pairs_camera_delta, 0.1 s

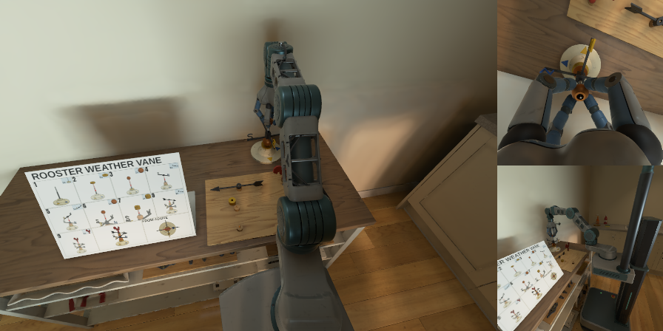R 86 -186 883, 0 67 75, -96 -20 18, 25, tips 0 -22 157, 23 0 157, 0 22 157, -22 0 157. Base. Head -13 48. Camera 723, 0 -67 -75

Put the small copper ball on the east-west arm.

position x=-1 y=+13 z=+15 rotation rx=+0.1 ry=+0.0 rz=+0.0 grip=-15 thumb thumb_x=+0 thumb_y=+8 thumb_z=-3 index index_x=-12 index_y=+0 index_z=-5 middle middle_x=+0 middle_y=-14 middle_z=-6 ring ring_x=+12 ring_y=+0 ring_z=-5 | base forward=+0 left=+0 turn_left=+0.0 | head pan=-0.1 tilt=+0.0
